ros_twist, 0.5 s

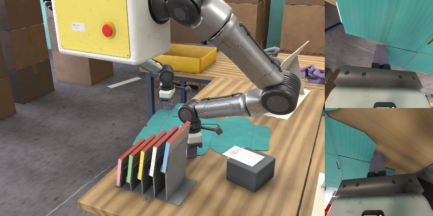R 196 -154 852, 0 0 -100, -69 -73 0, 0. L 537 156 851, 9 3 -100, -95 -28 -10, 0. Base. Camera -806 -699 1535, 77 51 -40, 54 -84 -3

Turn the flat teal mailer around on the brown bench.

right_twist: {linear: {x: 0.052, y: -0.031, z: -0.001}, angular: {x: 0.00, y: 0.00, z: 0.51}}
right_gripper: {position: 0.000}
left_twist: {linear: {x: -0.128, y: 0.117, z: -0.003}, angular: {x: -0.08, y: 0.15, z: 0.52}}
left_gripper: {position: 0.000}
cmd_vel: {linear: {x: 0.000, y: 0.000}, angular: {z: 0.000}}
